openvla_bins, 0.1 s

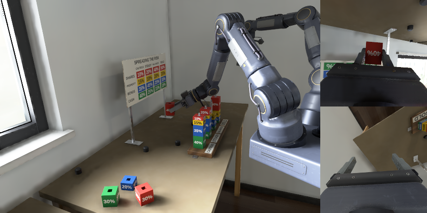R 537 -283 1414, -5 91 41, -76 24 -61, 110. L 64 11 1143, -83 48 28, -15 29 -94, 45. Base. Camera 493, -6 -96 -29

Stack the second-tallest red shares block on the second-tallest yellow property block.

128 128 128 128 128 128 255 145 120 126 128 133 129 77 128 128 128
